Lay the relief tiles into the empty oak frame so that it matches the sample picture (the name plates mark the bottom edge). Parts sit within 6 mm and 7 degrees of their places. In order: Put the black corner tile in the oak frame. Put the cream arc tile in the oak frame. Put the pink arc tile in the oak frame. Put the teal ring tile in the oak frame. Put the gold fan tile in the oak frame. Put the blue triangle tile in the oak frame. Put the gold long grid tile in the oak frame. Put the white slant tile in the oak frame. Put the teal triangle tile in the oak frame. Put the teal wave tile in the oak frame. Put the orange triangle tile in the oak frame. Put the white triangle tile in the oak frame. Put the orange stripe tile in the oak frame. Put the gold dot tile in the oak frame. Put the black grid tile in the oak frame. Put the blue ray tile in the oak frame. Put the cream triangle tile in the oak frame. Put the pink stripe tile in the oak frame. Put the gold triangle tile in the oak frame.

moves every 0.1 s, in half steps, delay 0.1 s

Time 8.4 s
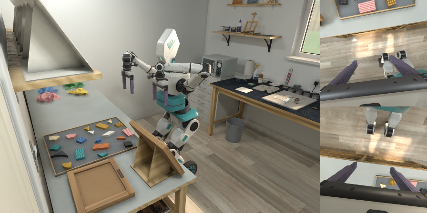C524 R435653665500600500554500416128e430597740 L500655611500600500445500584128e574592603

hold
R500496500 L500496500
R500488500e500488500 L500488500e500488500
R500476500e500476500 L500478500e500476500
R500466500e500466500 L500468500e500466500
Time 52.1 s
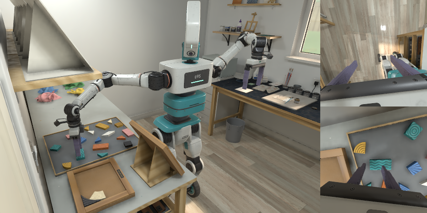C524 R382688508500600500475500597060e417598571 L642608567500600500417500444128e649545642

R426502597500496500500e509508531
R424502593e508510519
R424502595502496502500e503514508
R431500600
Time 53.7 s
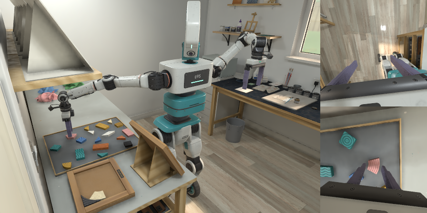C524 R349692561500600500469500595060e420606578 L642608567500600500417500444128e649545642

hold
R500502500
R500512500
R502524500
R500522500
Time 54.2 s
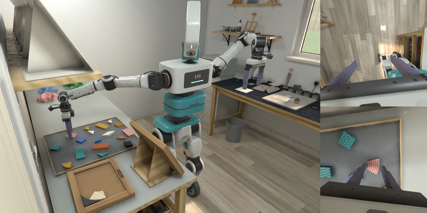C524 R349693561500600500469500595060e420606577 L642608567500600500417500444128e649545642

R498514502
hold
hold
R500500500500500500477
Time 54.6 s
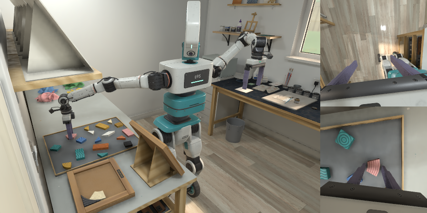C524 R349696561500600500469500595060e420609576 L642608567500600500417500444128e649545642

hold
hold
hold
hold
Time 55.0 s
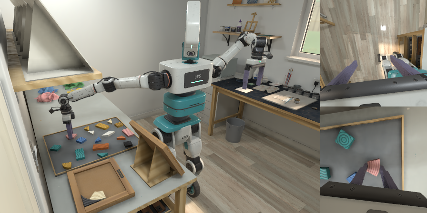C524 R349696561500600500469500595047e420609576 L642608567500600500417500444128e649545642

hold
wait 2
R500476500
R502454496500498500500
R509450475500488500500
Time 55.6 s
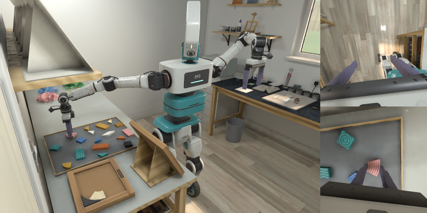C524 R349693561500600500469500595047e420607577 L642608567500600500417500444128e649545642

R518458448500476500500
R533476420500462500500
R547492398500452500500
R561498393500446498500
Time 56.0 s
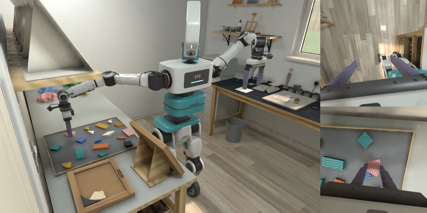C524 R356686544499600501444499583047e420599580 L642608567500600500417500444128e649545641

R569500394498444498500
R569500394498444498500
R564500390500446498500
R562500389500446500500e487500453
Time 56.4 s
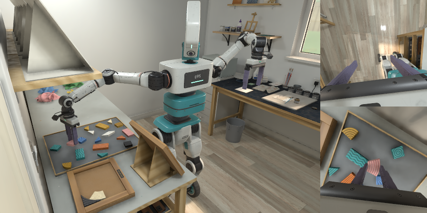C524 R369685524500600500417500556047e419596577 L642608567500600500417500444128e649545641

R560500389498444500500e488506445
R560500389498444498500e489506437
R560500387500446498500e492508428
R560500387500446500500e495506422
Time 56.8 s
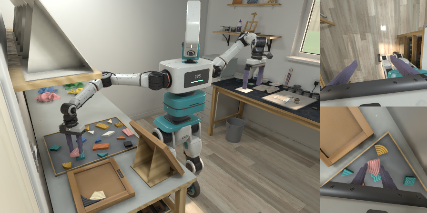C524 R383686499500600500401500516047e416596564 L642608567500600500417500444128e649545642

R558498389498444500500e499506420
R558500391498444500500e505506415
R560500389498446500500e510508408
R560500387500446500500e521506399
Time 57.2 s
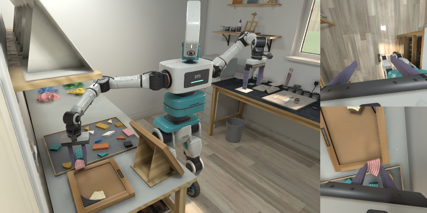C524 R398686470500600500405500469047e417598540 L642608567500600500417500444128e649546642

R560500389500446500500e529504396
R557498393498448500500e535496402
R552500402498450502500e542498407
R545500417498458500500
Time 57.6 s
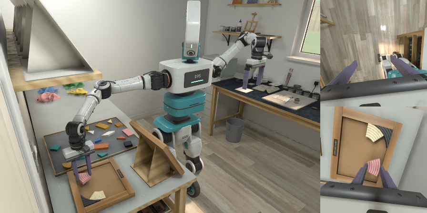C524 R409686449501600501422501437047e422598523 L642608567500600500417500444128e649545642

R535502434498468500500
R523506455498478500500
R515506472498486500500
R507506487
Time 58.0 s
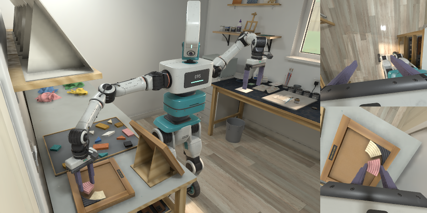C524 R416686436500600500438500421047e431597507 L642608567500600500417500444128e649545642

R502506496500498500500
hold
R500502500
hold
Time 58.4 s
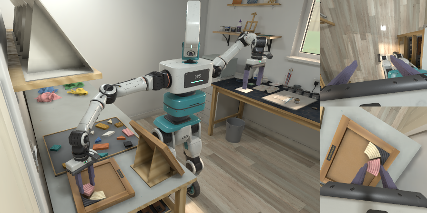C524 R417688435500600500440500420047e433598505 L642608567500600500417500444128e649545642

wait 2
R500506500
R500514498
R502514496
R503510494
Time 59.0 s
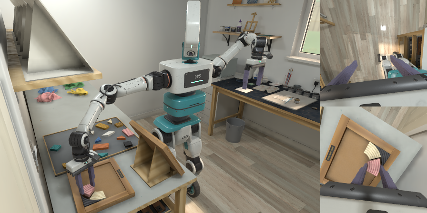C524 R417690435500600500440500420047e434598504 L642608567500600500417500444128e649545642

R501508490
R499508488500500502510
R499504492500500502506
R500502498
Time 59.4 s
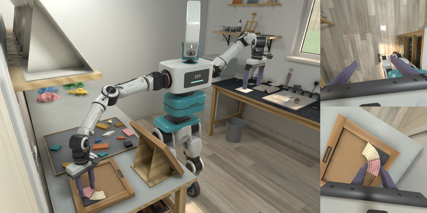C524 R417691433500600500440500420047e436599501 L642608567500600500417500444128e649545642

hold
hold
hold
hold
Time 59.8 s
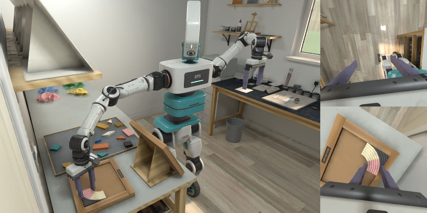C524 R417691433499600500440500420053e437599501 L642608567500600500417500444128e649545642

hold
hold
hold
R498500502
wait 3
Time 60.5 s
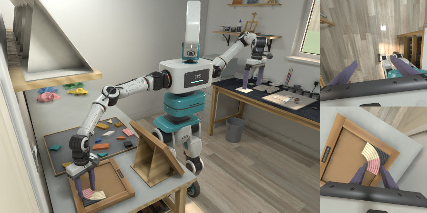C524 R417691433499600500440500420053e436599501 L642608567500600500417500444128e649545642

R500482500
R500464500
R500458500
R500462500
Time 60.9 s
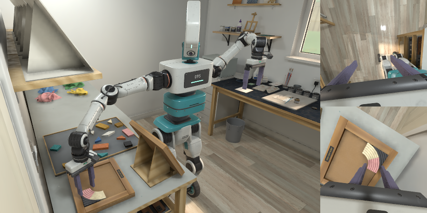C524 R417686433499600500440500420053e435598503 L642608567500600500417500444128e649545641

R502476500
hold
hold
hold
B496500500
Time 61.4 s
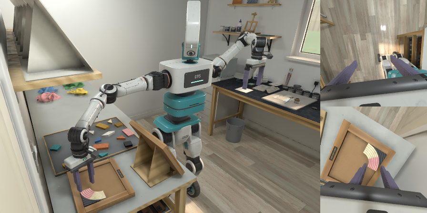C524 R417682433499600500440500420053e434597504 L642608567500600500417500444128e649545641

B485500500
B471500500
B458500500
B448500500
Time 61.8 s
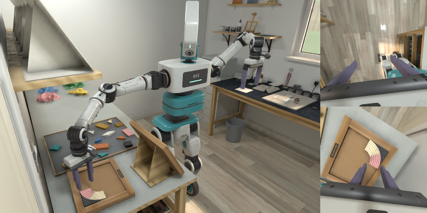C524 R414682438499600500440500420053e430597510 L639608572500600500417500444128e645545647

B444500500
B444500500
B449500500
B458500500
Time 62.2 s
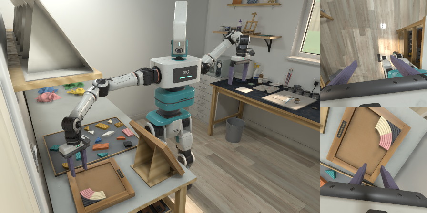C524 R400682459499600500440500420053e417597530 L625608592500600500417500444128e632545667

B470500500
B485500500
hold
hold
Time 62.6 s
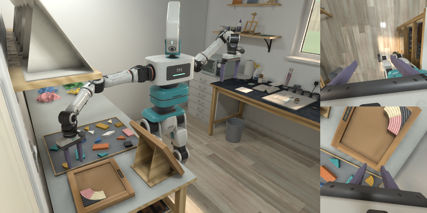C524 R392682471500600500440500420053e409597542 L616608605500600500417500444128e624545679

hold
hold
hold
hold
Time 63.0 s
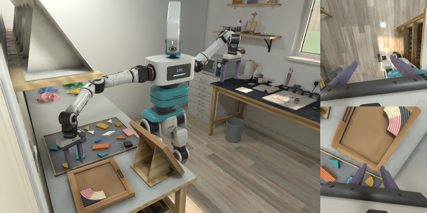C524 R392682470500600500440500420053e409597541 L617608603500600500417500444128e624545678

R498500502500500500506
R484502518500496500500
R468504536500492500500
R448506556500486500500
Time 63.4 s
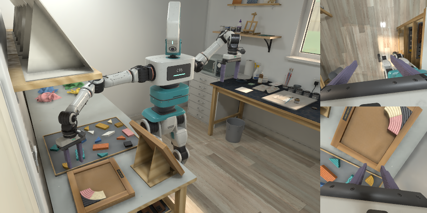C524 R391682471499600500441500419053e408597543 L617608603500600500417500444128e624545678

R431506572500482500500
R424508581500480500500
R424508581500480500500
R422508581500480500500e473510561
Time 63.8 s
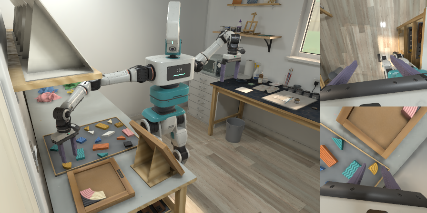C524 R375684489499600500453499412059e397598560 L617608604500600500417500444128e624545678

R422510581502480500500e480514557
R423510583502480500500
R425508583500480500500
R425508583500480500500
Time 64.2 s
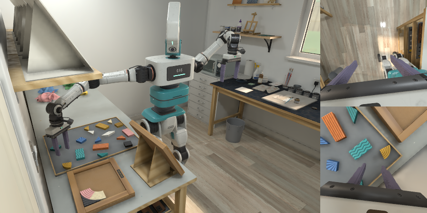C524 R359686505499600500466500406059e394599569 L617608604500600500417500444128e624545678

R424508579500480500500
R435510567500482500500
R448510556502486502500
R462510538502490502500
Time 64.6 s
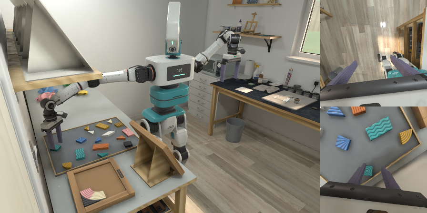C524 R344688522500600499480499402059e392601576 L617608604500600500417500444128e624545678

R477514525500494500500
R489514511
R494512505
hold
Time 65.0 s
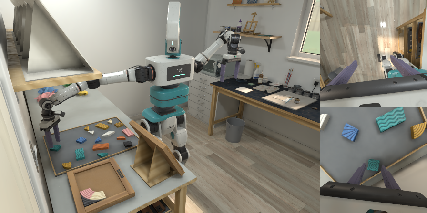C524 R338690528500600500485500401059e393603576 L617608604500600500417500444128e624545678

R498502500
hold
hold
hold
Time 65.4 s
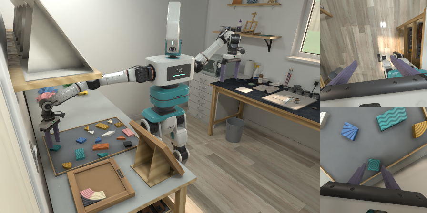C524 R337691528500600500485500401059e393604575 L617608604500600500417500444128e624545678

hold
hold
R502500498
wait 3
R502514498
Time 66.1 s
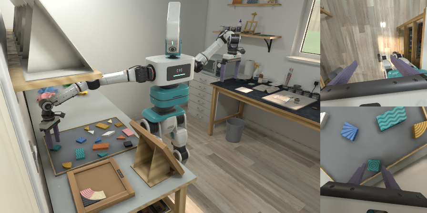C524 R337691528500600500485500401059e393604575 L617608604500600500417500444128e624545678

R504528498
R502524498
R500514498
hold
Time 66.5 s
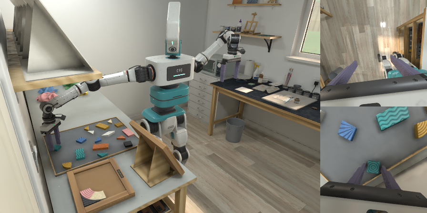C524 R338696528500600500485500401059e394607573 L617608604500600500417500444128e624545678

hold
hold
R500500500500500500477
hold
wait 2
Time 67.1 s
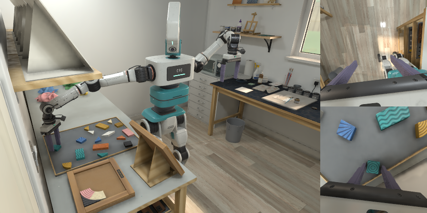C524 R338696528500600500485500401059e394607573 L617608604500600500417500444128e624545678

hold
hold
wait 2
R500478502
R504454500500498500500e492476521
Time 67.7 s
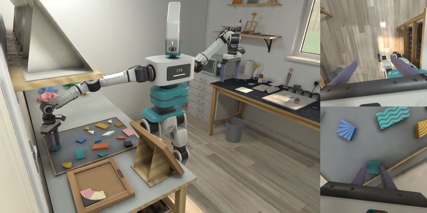C524 R338696528500600500485500401046e394607573 L617608604500600500417500444128e624545678

R523436489500492500500e489466531
R546434475500486500500
R576458457502476500500
R599488445502468498500
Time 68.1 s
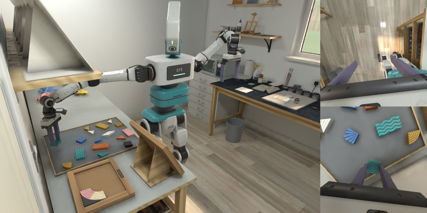C524 R343684525499600500491500400046e392599580 L617608604500600500417500444128e624545678

R608502440500464498500e500494500
R610502440500464498500e501498490
R610500440500464498500e501496476
R610500440500464498500e504498465
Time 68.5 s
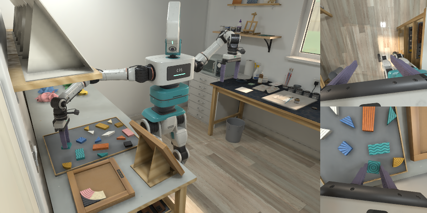C524 R366682512499600500517500401046e392596580 L617608604500600500417500444128e624545678

R612500437500464498500e507502457
R606500440500466500500
R583500453500474500500
R557500470500482498500
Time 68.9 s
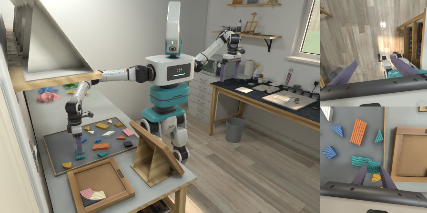C524 R390682498499600500543501410046e393595571 L617608604500600500417500444128e624545678

R527500485500490498500
R508500495
hold
hold
